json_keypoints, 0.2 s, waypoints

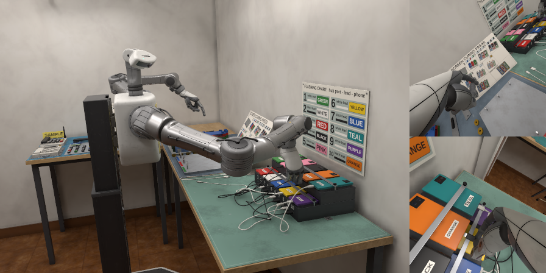R 629 -337 114, 14 45 -88, -6 -88 -46, 0, tips 18 43 122, 19 59 123, 7 48 68, -11 47 60. L 377 407 284, 0 0 -100, -97 23 0, 0, tips 27 -86 102, 31 -119 131, 6 -43 70, -10 -41 63. Base. Camera -4 -1508 633, 22 95 -24, 97 -24 -5
{"right": {"points": [612.1, -391.2, 219.7, 629.5, -328.2, 118.6, 628.3, -345.8, 109.3], "thumb": [18.4, 42.9, 122.2], "index": [19.3, 58.6, 123.4], "middle": [7.2, 48.0, 68.1], "ring": [-10.8, 47.1, 60.3]}, "left": {"points": [376.8, 406.4, 403.7, 367.4, 408.8, 283.7, 386.8, 404.2, 283.7], "thumb": [27.3, -85.7, 101.7], "index": [31.4, -118.8, 130.8], "middle": [5.5, -43.5, 70.4], "ring": [-10.5, -40.9, 63.2]}, "base": [0.0, 0.0, 0.000]}

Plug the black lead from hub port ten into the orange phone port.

{"right": {"points": [615.5, -391.3, 219.7, 633.2, -328.2, 118.6, 632.0, -346.1, 109.3], "thumb": [19.2, 49.8, 119.5], "index": [20.4, 52.2, 120.4], "middle": [7.2, 47.5, 68.4], "ring": [-10.8, 47.1, 60.2]}, "left": {"points": [378.2, 406.4, 403.1, 368.6, 408.9, 283.1, 388.0, 404.2, 283.2], "thumb": [27.3, -85.2, 102.5], "index": [31.4, -118.6, 130.8], "middle": [6.3, -43.3, 69.0], "ring": [-10.5, -40.9, 63.1]}, "base": [0.2, 0.1, 0.001]}
